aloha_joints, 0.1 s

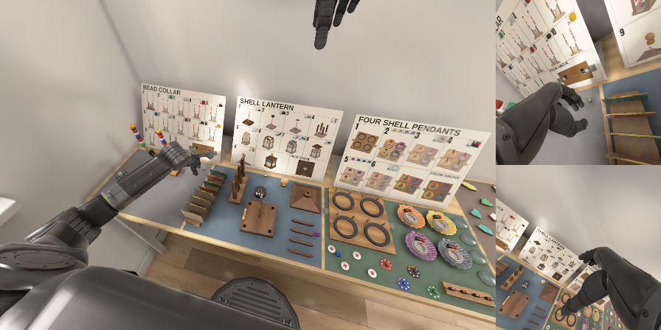R joints 128 14 -78 83 -91 102 -112, 438 -1 578, 0 0 -100, 100 0 0, 96, tips 15 -12 123, 21 106 124, 4 106 125, -13 107 122, -28 104 102. L joints 21 47 -29 100 22 -70 53, 487 360 52, -1 -1 -100, -93 -37 1, 23, tips 15 -28 125, 24 -66 125, 7 -66 125, -10 -40 66, -21 -39 59. Torso joints 348. Base. Head 15 49. Camera 72 21 656, 63 17 -76, 25 -97 0
[0.360, 0.828, -0.510, 1.739, 0.390, -1.224, 0.920, 0.24, 0.015, -0.028, 0.125, 0.024, -0.066, 0.125, 0.007, -0.066, 0.125, -0.010, -0.040, 0.066, -0.021, -0.039, 0.059, 2.235, 0.249, -1.370, 1.441, -1.587, 1.776, -1.952, 1.00, 0.015, -0.012, 0.123, 0.021, 0.106, 0.124, 0.004, 0.106, 0.125, -0.013, 0.107, 0.122, -0.028, 0.104, 0.102, 0.348, 0.000, 0.000, 0.000, 0.258, 0.856]

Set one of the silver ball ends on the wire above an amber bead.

[0.354, 0.814, -0.513, 1.714, 0.367, -1.200, 0.929, 0.24, 0.015, -0.028, 0.125, 0.024, -0.066, 0.125, 0.006, -0.066, 0.125, -0.010, -0.040, 0.066, -0.021, -0.039, 0.059, 2.236, 0.249, -1.370, 1.441, -1.587, 1.776, -1.952, 1.00, 0.015, -0.012, 0.123, 0.021, 0.106, 0.124, 0.004, 0.106, 0.125, -0.013, 0.107, 0.122, -0.028, 0.104, 0.102, 0.348, 0.000, 0.000, 0.000, 0.257, 0.855]
